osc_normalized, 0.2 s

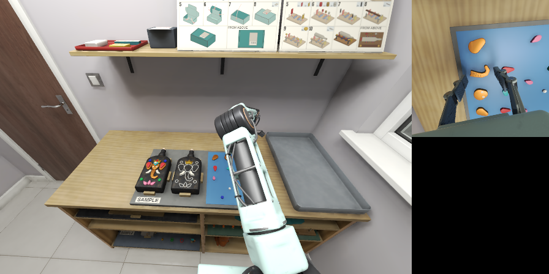R 657 -45 63, -1 1 -100, -98 -20 1, 75. Base. Camera 5 139 733, 77 4 -64, 5 -100 0

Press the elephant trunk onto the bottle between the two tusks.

[0.008, -0.026, -0.025, 0.000, 0.008, -0.029, -0.08, 0.000, 0.000, 0.000]
